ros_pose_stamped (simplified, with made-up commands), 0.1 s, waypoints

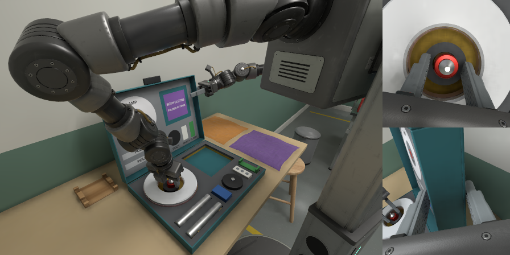R 556 157 260, 6 96 -26, 99 -10 -14, 46. L 266 390 47, 21 -27 -94, -79 -61 0, 42. Base. Camera -225 582 546, 77 -43 -47, -48 -88 2
right_pose: {position: {x: 0.5556, y: 0.1565, z: 0.2604}, orientation: {x: -0.615, y: -0.500, z: -0.414, w: 0.448}}
right_gripper: {position: 0.0461}
left_pose: {position: {x: 0.2660, y: 0.3899, z: 0.0466}, orientation: {x: 0.885, y: -0.432, z: 0.156, w: 0.077}}
left_gripper: {position: 0.0423}
base: {forward: 0.0000, left: 0.0000, turn_left: 0.000}

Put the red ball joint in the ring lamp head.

right_pose: {position: {x: 0.5564, y: 0.1573, z: 0.2598}, orientation: {x: -0.616, y: -0.498, z: -0.412, w: 0.450}}
right_gripper: {position: 0.0556}
left_pose: {position: {x: 0.2631, y: 0.3941, z: 0.0614}, orientation: {x: 0.885, y: -0.432, z: 0.157, w: 0.077}}
base: {forward: -0.0001, left: 0.0000, turn_left: 0.000}
